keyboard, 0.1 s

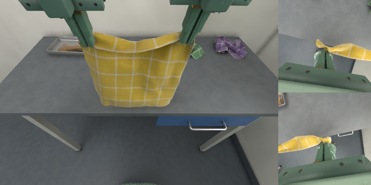R 98 129 246, -1 97 25, 100 1 1, 2. L -106 135 244, -1 97 24, 100 0 1, 3. Base. Head 0 52. Camera 1321, 0 79 62, 100 0 0

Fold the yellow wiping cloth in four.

R> z3 L> z3 B -2 0 0.0
